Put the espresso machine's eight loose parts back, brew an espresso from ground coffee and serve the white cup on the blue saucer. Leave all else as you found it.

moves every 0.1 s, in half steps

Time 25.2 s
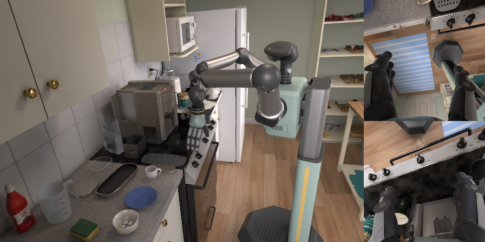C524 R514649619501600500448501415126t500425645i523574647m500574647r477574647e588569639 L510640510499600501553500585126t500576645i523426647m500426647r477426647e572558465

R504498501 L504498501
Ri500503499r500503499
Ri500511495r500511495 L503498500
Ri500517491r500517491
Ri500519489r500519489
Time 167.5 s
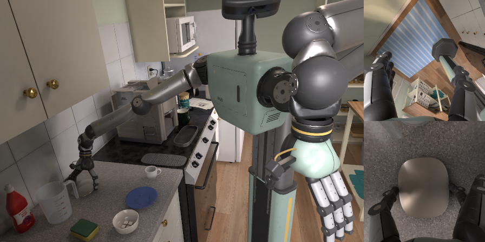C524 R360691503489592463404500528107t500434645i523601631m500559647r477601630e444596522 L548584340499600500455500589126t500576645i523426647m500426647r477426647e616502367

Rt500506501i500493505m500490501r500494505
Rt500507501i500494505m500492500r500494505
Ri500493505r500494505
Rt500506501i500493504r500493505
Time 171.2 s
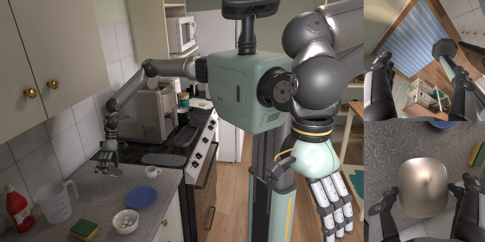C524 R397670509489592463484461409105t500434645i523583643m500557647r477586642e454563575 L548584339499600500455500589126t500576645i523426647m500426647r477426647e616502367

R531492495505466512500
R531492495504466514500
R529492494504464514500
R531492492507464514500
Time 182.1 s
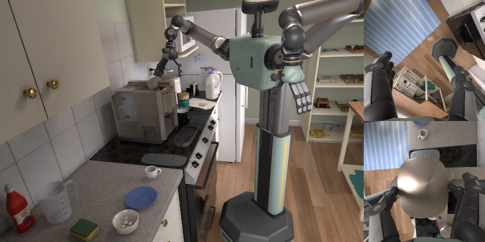C524 R477581609489592463404500529105t500434645i523583643m500557647r477586642e509525706 L593585469499600500455500589126t500576645i523426647m500426647r477426647e662502498

hold
hold
R505492507498514493500
R509484514496530489500
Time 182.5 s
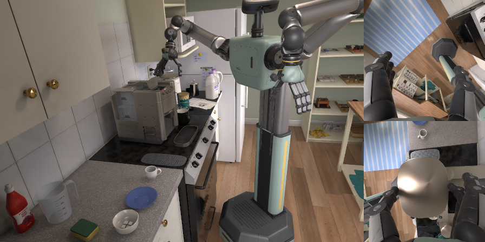C524 R477581610489592463406502533105t500434645i523583643m500557647r477586642e510525706 L592585469499600500455500589126t500576645i523426647m500426647r477426647e662502498

R512482516495536488500
R511482518496536486500
R507482517495534485500e510494506
R505484515495534485500e516488509
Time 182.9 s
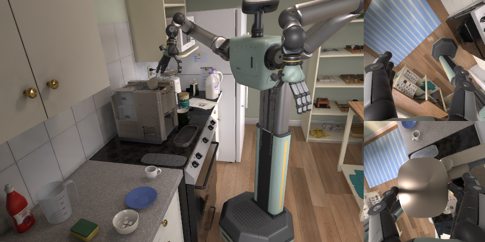C524 R478577613489592463417511554105t500434645i523583643m500557647r477586642e512525708 L593585469499600500455500589126t500576645i523426647m500426647r477426647e662502498

R505484515496536486500e513490509
R505484515496534486500e507498507
R505484518496534486500e506502508
R503484521496536486500e506502508
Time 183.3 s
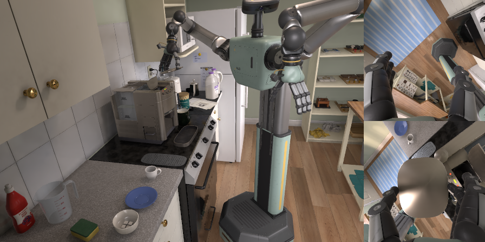C524 R479574616489592463435522573105t500434645i523583643m500557647r477586642e514525710 L592585469499600500455500589126t500576645i523426647m500426647r477426647e662502498

R500486518496534486500
R500486518496534486500
R497486519496534486500
R496488520496534486500
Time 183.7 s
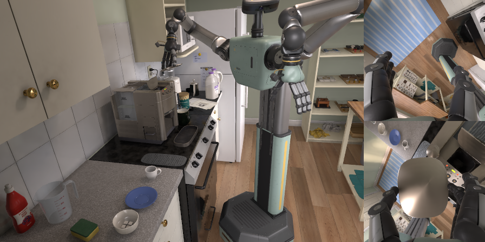C524 R478571620489592464463530588105t500434645i523583643m500557647r477586642e515525712 L592585469499600500455500589126t500576645i523426647m500426647r477426647e662502498

R494490519495536488500
R494490519495536488500
R491490519496534486500e506498505
R491490519495534485500e507494504
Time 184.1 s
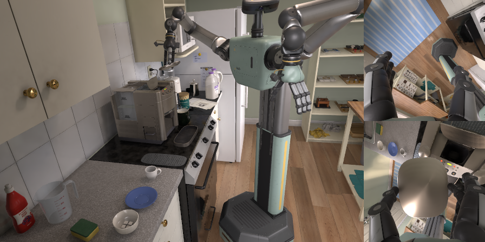C524 R476569624489592463491536593105t500434645i523583643m500557647r477586642e516526713 L592585469499600500455500589126t500576645i523426647m500426647r477426647e662502498

R490492518496536486500e507494504
R488494516496536486500e506494502
R487496515496534486500e506494502
R487496515496534486500e506494502
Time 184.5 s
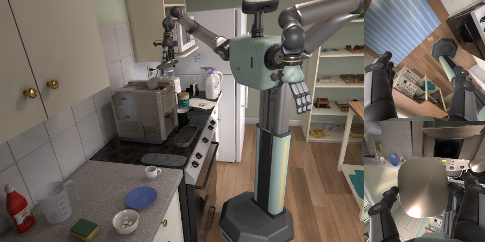C524 R473568627489592463520538590105t500434645i523583643m500557647r477586642e517525714 L592585469499600500455500589126t500576645i523426647m500426647r477426647e662502498

R487496515496534486500e506494502
R487496515495534488500e504496501
R485496516495536488500e503496500
R485496516496536486500e503496500
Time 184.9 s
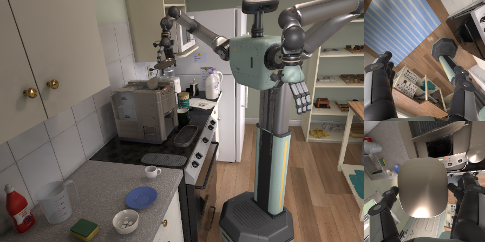C524 R470568630488592463544538581105t500434645i523583643m500557647r477586642e519525714 L592585469499600500455500589126t500576645i523426647m500426647r477426647e662502498

R487498515496534486500e501494499
R485500514496536486500e501496499
R484498512496536486500e500496497
R482498514495534488500e500498497
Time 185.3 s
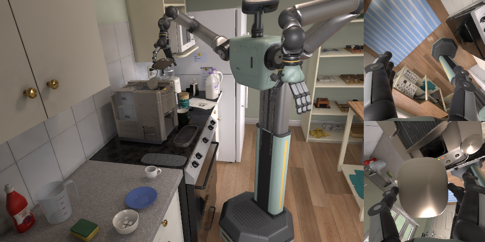C524 R466567633489592463571533562105t500434645i523583643m500557647r477586642e519524714 L592585469499600500455500589126t500576645i523426647m500426647r477426647e662502498

R485500514495534488500e499498499
R485500514496536486500e497498497
R484500512496536486500e497496495
R484500512495534488500e497496495
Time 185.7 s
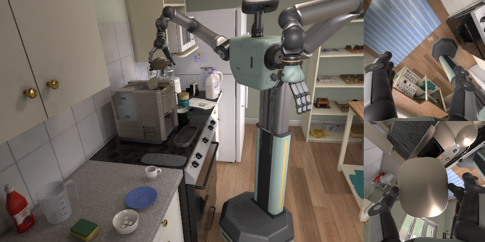C524 R461568636488592464588527540105t500434645i523583643m500557647r477586642e518523714 L592585469499600500455500589126t500576645i523426647m500426647r477426647e662502498

R484500512495534488500e497496495
R484500512496534486500e497496495
R484500512496536486500e495498493
R482500511495536488500e494498495
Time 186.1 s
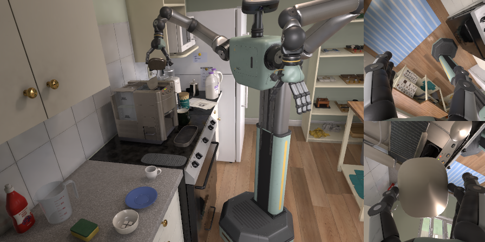C524 R458568638488592464597519518105t500434645i523583643m500557647r477586642e518523713 L592585469499600500455500589126t500576645i523426647m500426647r477426647e662502498

R484502510495534488500e494498495
R485502511495534485500e494498492
R484502512495536485500e494498492
R482502511495536488500e494496492
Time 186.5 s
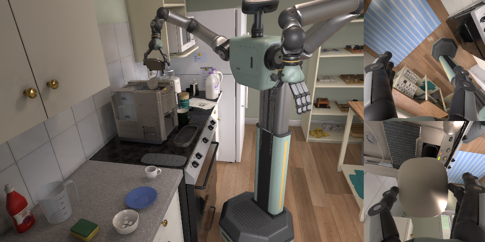C524 R453569641489592463599507487105t500434645i523583643m500557647r477586642e517523712 L592585469499600500455500589126t500576645i523426647m500426647r477426647e662502498

R484502510495534488500
R485502511496534486500
R482502511496536486500
R484502510495536488500
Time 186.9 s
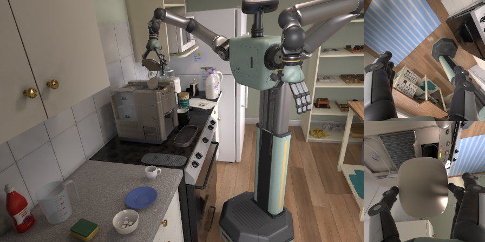C524 R449570643488592464592496461105t500434645i523583643m500557647r477586642e515523710 L592585469499600500455500589126t500576645i523426647m500426647r477426647e662502498

R484502510495536488500
R482500511495534488500
R484500510496534486500
R484502510495536485500
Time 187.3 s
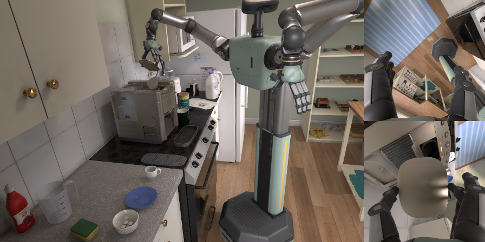C524 R444570645488592464577486438105t500434645i523583643m500557647r477586642e514523709 L592585469499600500455500589126t500576645i523426647m500426647r477426647e662502498

R484504510495536488500e495494490
R484504510495534488500
R485500511495534488500
R484502512496536486500
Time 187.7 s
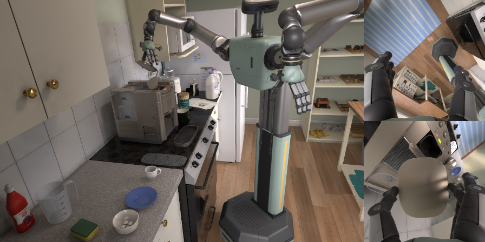C524 R440571646488592463556476421105t500434645i523583643m500557647r477586642e512522707 L592585469499600500455500589126t500576645i523426647m500426647r477426647e662502498

R482502511496536486500
R484504510495534488500
R484504510495536488500
R484504510495536488500
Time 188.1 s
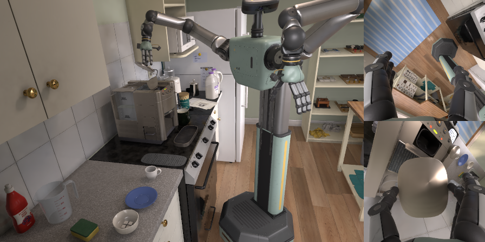C524 R436572649488592464530469410105t500434645i523583643m500557647r477586642e510523705 L592585469499600500455500589126t500576645i523426647m500426647r477426647e662502498

R484502510495534488500e489494485
R485502508495532488500e490492484
R493500505497520492500
R500500503
